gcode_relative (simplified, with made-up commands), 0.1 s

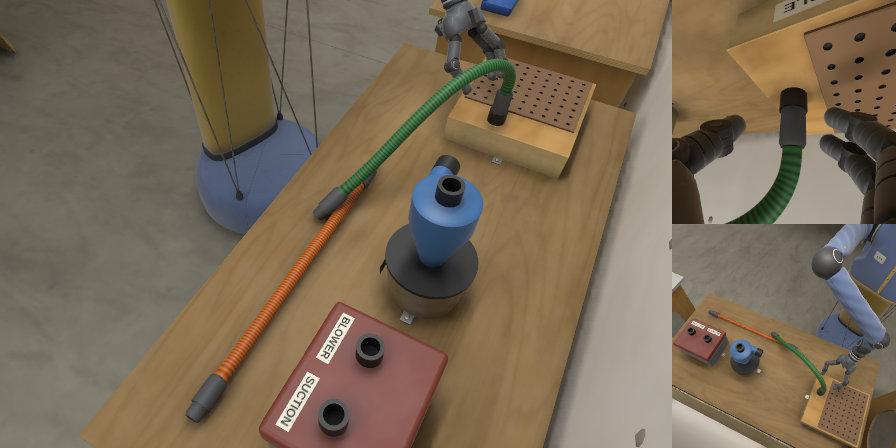R 773 174 166, 67 -8 -74, 10 99 -1, 77, tips 0 -50 176, 15 49 178, -15 49 178. Base. Camera 1300 -775 904, -45 42 -79, 67 74 1

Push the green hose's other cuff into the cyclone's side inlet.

G91 G1 X-10.2 Y-18.3 Z-1.3 A-1.9 B2.6 C2.2 S76.0
